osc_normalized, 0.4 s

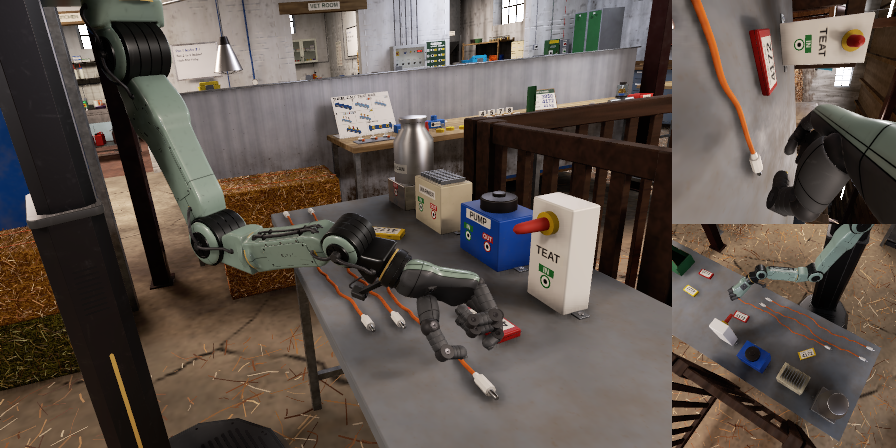R 325 -669 58, -16 -75 -64, 97 -26 5, 16, tips 22 32 128, 23 81 130, 8 52 89, -14 48 80. Base. Camera -130 -1015 482, 51 79 -34, 82 -57 -9

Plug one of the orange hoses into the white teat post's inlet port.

[-0.008, -0.083, -0.288, 0.005, 0.002, -0.100, 0.72, 0.000, 0.000, 0.000, 0.000, 0.000, 0.000, 0.000, 0.000, 0.000, 0.000, 0.000, 0.000, 0.000, 0.000, 0.000]
